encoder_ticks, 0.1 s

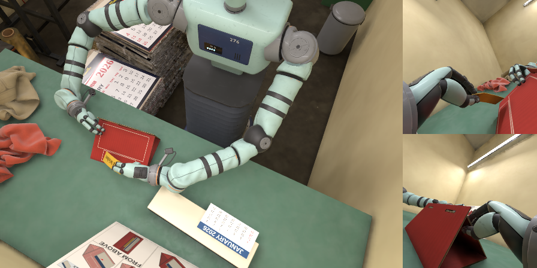R joints 31 72 -45 80 -8 71 62, 496 -294 62, 15 89 -44, 52 31 80, 0, tips 12 33 104, 19 45 105, 3 44 104. L joints 64 10 -39 57 130 -37 -42, 589 -160 94, -4 -82 -57, -51 51 -69, 0, tips 12 -26 105, 17 -36 99, 5 -38 98. Torso joints 222. Base. Camera 749 175 904, -41 -15 -90, -40 92 2
2405,2866,1541,2958,1960,2855,2749,0,12,33,104,19,45,105,3,44,104,2779,2166,1605,2698,3532,1625,1566,0,12,-26,105,17,-36,99,5,-38,98,222,0,0,2048

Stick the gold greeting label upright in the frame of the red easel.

2406,2867,1540,2961,1959,2851,2750,0,12,32,104,18,46,105,3,46,104,2779,2166,1605,2698,3532,1625,1567,0,12,-28,105,17,-36,99,5,-37,98,222,0,0,2048
